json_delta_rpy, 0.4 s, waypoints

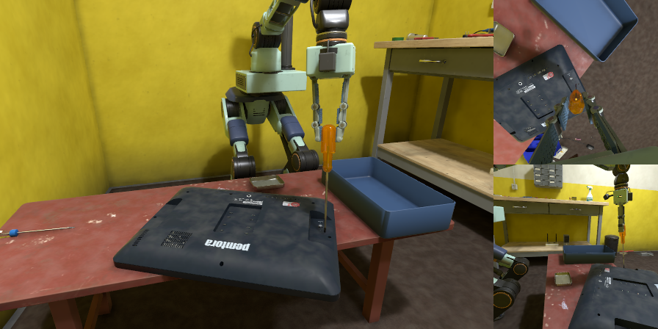R 746 -76 267, 15 -2 -99, 62 78 8, 32. Camera 1342 -415 443, -91 22 -36, 24 97 -1

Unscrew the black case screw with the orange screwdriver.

{"arm": {"position": {"x": 9.7, "y": 4.0, "z": 1.1}, "rotation": {"roll": 7.3, "pitch": 2.6, "yaw": -49.8}, "grip": 0.00}}
